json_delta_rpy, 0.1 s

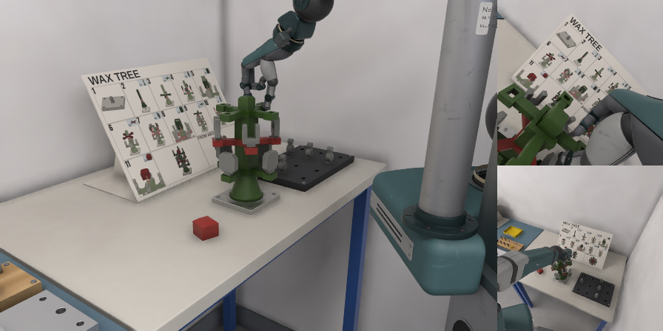R 402 370 1016, 4 0 -100, 67 74 3, 14, tips 15 26 124, 15 68 126, 6 43 72. Base. Camera -572 439 1220, 94 -5 -34, -5 -100 1

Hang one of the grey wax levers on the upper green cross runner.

{"arm": {"position": {"x": 1.9, "y": -0.6, "z": 9.0}, "rotation": {"roll": -0.4, "pitch": 0.5, "yaw": 0.0}, "grip": 0.16}}
